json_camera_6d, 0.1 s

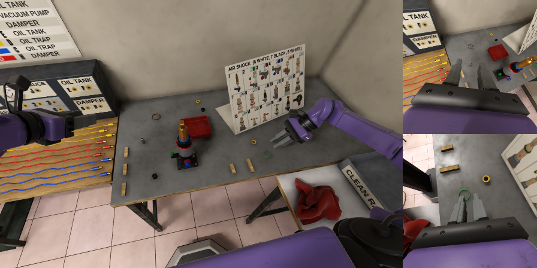R 306 38 722, -60 57 56, -19 -78 59, 19. L -325 -46 489, 23 -23 94, 95 24 -18, 39. Base. Camera 652, 0 -60 -80
{"right": {"position": [0.306, 0.038, 0.722], "rotation": [-0.772, -0.249, -0.584, -0.195, -0.782, 0.591], "gripper": 0.019}, "left": {"position": [-0.325, -0.046, 0.489], "rotation": [0.182, -0.943, -0.279, 0.955, 0.237, -0.179], "gripper": 0.039}, "base": [0.000, 0.000, 0.000]}

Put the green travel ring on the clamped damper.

{"right": {"position": [0.295, 0.046, 0.728], "rotation": [-0.772, -0.250, -0.584, -0.195, -0.782, 0.592], "gripper": 0.015}, "left": {"position": [-0.326, -0.046, 0.489], "rotation": [0.181, -0.943, -0.279, 0.955, 0.237, -0.179], "gripper": 0.039}, "base": [0.000, 0.000, 0.000]}
